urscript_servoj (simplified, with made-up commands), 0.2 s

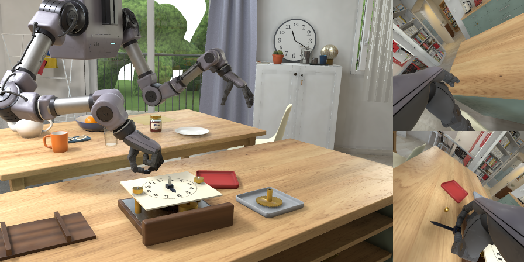R joints -9 42 112 53 -61 -19, 433 -386 913, 1 0 -100, 86 52 1, 4, tips 15 32 108, 22 57 110, 5 44 63, -12 42 56, -28 39 51. L joints 20 2 109 2 -93 1, 549 280 1026, 0 0 -100, -100 0 0, 96, tips 15 12 123, 26 -105 124, 5 -106 125, -16 -106 122, -40 -102 103. Torso joints 537. Base. Camera 889 -1375 1301, -29 93 -23, 95 30 2
right: servoj([-0.1623, 0.7382, 1.9582, 0.9279, -1.0680, -0.3238])
right: rq_move(245)
right: set_thumb([0.015, 0.032, 0.108])
right: set_index([0.022, 0.057, 0.110])
right: set_middle([0.005, 0.044, 0.063])
right: set_ring([-0.012, 0.042, 0.056])
right: set_little([-0.028, 0.039, 0.051])
left: servoj([0.3540, 0.0354, 1.9086, 0.0353, -1.6174, 0.0122])
left: rq_move(0)
left: set_thumb([0.015, 0.012, 0.123])
left: set_index([0.026, -0.105, 0.124])
left: set_middle([0.005, -0.106, 0.125])
left: set_ring([-0.016, -0.106, 0.122])
left: set_little([-0.040, -0.102, 0.103])
set_torso([0.537])
set_base([0.000, 0.000, 0.0000])

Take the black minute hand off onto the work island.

right: servoj([-0.2569, 0.6330, 2.0082, 0.8183, -1.0435, -0.3351])
right: rq_move(255)
right: set_thumb([0.017, 0.042, 0.103])
right: set_index([0.021, 0.046, 0.103])
right: set_ring([-0.011, 0.041, 0.057])
right: set_little([-0.027, 0.039, 0.052])
left: servoj([0.3536, 0.0346, 1.9088, 0.0340, -1.6165, 0.0115])
set_base([0.000, 0.000, -0.0002])
